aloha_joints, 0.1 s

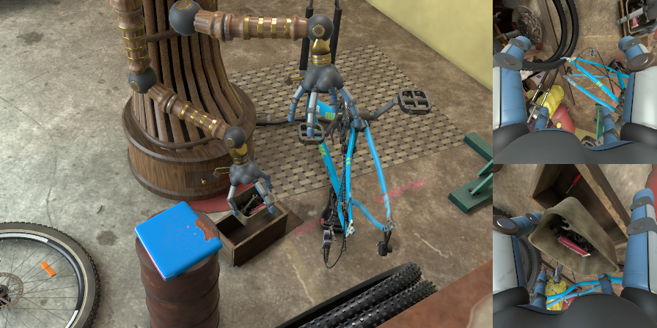R joints -10 -4 -20 84 -11 -58 -66, 544 4 233, 40 8 -91, -18 98 0, 150, tips 0 -86 179, 129 0 171, 0 83 179, -117 0 177. L joints -64 78 88 115 -59 -85 -17, 719 131 743, 40 -7 -91, -78 -54 -30, 195, tips 0 110 179, 110 0 179, 0 -110 179, -110 0 179. Torso joints 72. Camera 1664 -754 1846, -58 37 -72, 51 86 4
[-1.118, 1.362, 1.527, 2.007, -1.033, -1.488, -0.303, 1.00, 0.000, 0.110, 0.179, 0.110, 0.000, 0.179, 0.000, -0.110, 0.179, -0.110, 0.000, 0.179, -0.181, -0.066, -0.357, 1.469, -0.193, -1.013, -1.150, 0.77, 0.000, -0.086, 0.179, 0.129, 0.000, 0.171, 0.000, 0.083, 0.179, -0.117, 0.000, 0.177, 0.072]

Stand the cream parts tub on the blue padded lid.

[-1.119, 1.361, 1.528, 2.007, -1.033, -1.487, -0.303, 1.00, 0.000, 0.110, 0.179, 0.110, 0.000, 0.179, 0.000, -0.110, 0.179, -0.110, 0.000, 0.179, -0.179, -0.075, -0.349, 1.609, -0.181, -1.142, -1.184, 0.69, 0.000, -0.063, 0.178, 0.130, 0.000, 0.171, -0.001, 0.050, 0.176, -0.116, 0.000, 0.177, 0.072]
